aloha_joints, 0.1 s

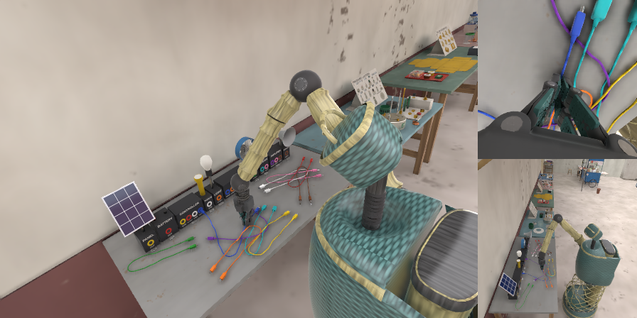R joints 135 8 29 116 -49 -35 133, 629 -35 30, 0 -1 -100, -95 -30 0, 3. Torso joints 548. Base. Camera -153 532 976, 68 -51 -52, -66 -74 -14
[2.359, 0.141, 0.514, 2.031, -0.858, -0.618, 2.317, 0.02, 0.548, 0.000, 0.000, 0.000]

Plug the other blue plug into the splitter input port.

[2.350, 0.116, 0.524, 2.030, -0.856, -0.603, 2.339, 0.00, 0.549, 0.000, 0.000, 0.000]
